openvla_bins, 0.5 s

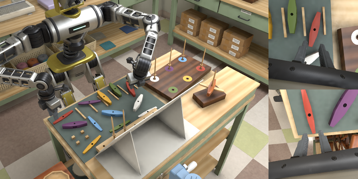R -378 121 1215, 0 74 67, 74 45 -50, 27. L 3 -20 1337, -18 42 89, 91 -28 31, 30. Base. Camera 964, 0 -74 -67

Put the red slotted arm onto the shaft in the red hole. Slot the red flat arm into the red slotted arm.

128 128 128 128 128 128 63 126 138 137 128 133 133 69 128 128 128
